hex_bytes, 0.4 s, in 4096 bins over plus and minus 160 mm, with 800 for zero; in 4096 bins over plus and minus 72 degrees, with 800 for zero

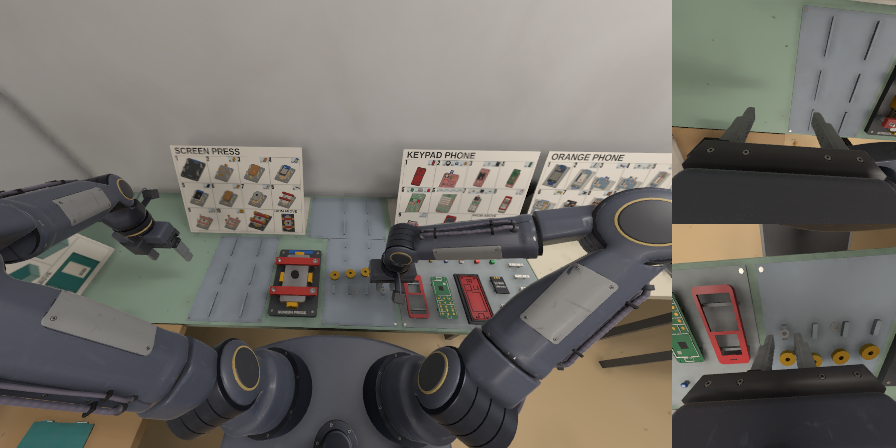R 143 622 261, 0 100 0, -100 0 0, 28. L -441 523 304, 0 100 -1, 100 0 -4, 82. Base. Camera 665, 0 79 62, 100 0 0

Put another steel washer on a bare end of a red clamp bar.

7FB8088FF800800800BF6800800800800800800407800800800
